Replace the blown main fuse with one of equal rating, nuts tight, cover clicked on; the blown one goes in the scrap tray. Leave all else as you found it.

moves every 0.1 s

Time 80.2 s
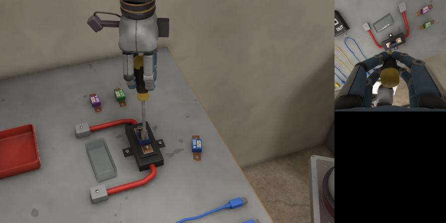C544 R489617396500600500514500599007t519489647i518511647m482512647r482487647e581542379

R502499494500552500500
R502500494500552500500
R502500494500551500500
R502500494499550500500
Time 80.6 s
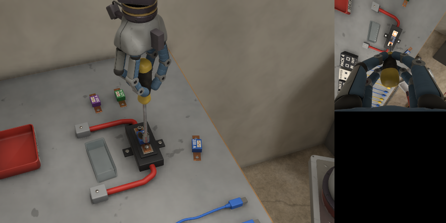C544 R490617394500600500577500563007t519489647i518511647m482512647r482487647e582541379

R502499495499543500500
R501499497500533500500
R500500498500519500500
hold
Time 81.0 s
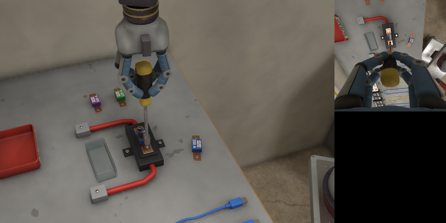C544 R490617392500600500598500520007t519489647i518511647m482512647r482487647e583541378

hold
hold
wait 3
R500504504500501500500
R499507507
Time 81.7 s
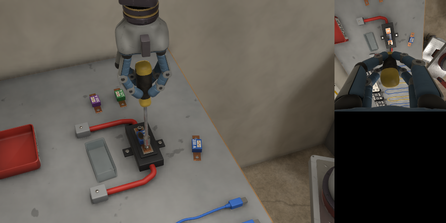C544 R490618392500600500598500519007t519489647i518511647m482512647r482487647e583541378

R499508506500501500500
R499506503499501500500
R499505502
R500505501
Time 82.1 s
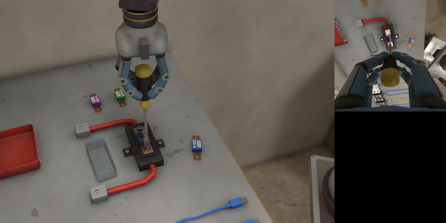C544 R490621394500600499598500517007t519489647i518511647m482512647r482487647e582542379

R500504500
R500503500
R500502500
hold
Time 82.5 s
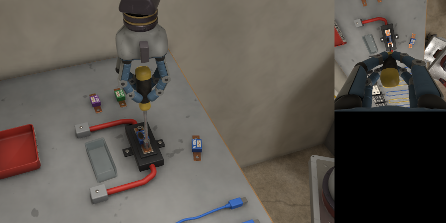C544 R490623394500600499598500517007t519489647i518511647m482512647r482487647e582542379

hold
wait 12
R500501500
hold
R500501500
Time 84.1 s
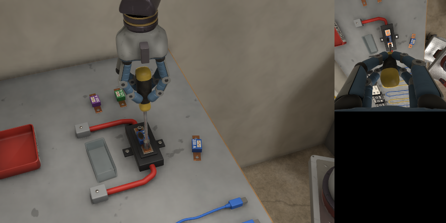C544 R490623394500600499598500517007t519489647i518511647m482512647r482487647e582542379

R500501500
hold
R500501500
R500502500
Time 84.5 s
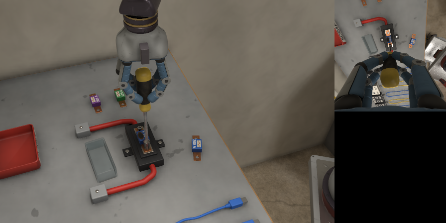C544 R490623394500600499598500517007t519489647i518511647m482512647r482487647e581542379

R500502500
R500503500
R500503500
hold
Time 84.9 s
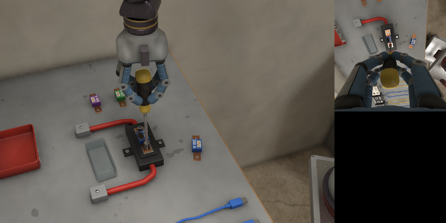C544 R490624394500600499598500517006t519489647i518511646m482512647r482487647e581542379

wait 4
R500502500501499500500
R500501500501498500500
R501500499501495500500
R501500499500491500500
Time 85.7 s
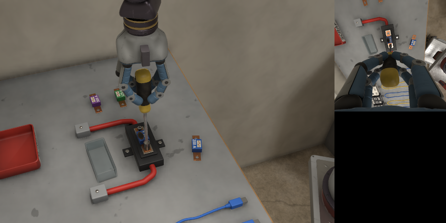C544 R490624394500600500598500521007t519489647i518511646m482512647r482488647e581542379

R500500499500487500500
R500500500500482500500
R500500500501474500500
R500500500501467500500
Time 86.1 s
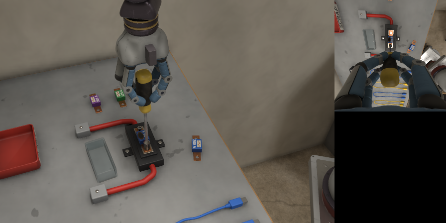C544 R490624394500600500591500541007t519489647i518511646m482512647r482488647e582542379

R500500500500458500500
R500500500500451500500
R500500500500447500500
R500500500500447500500
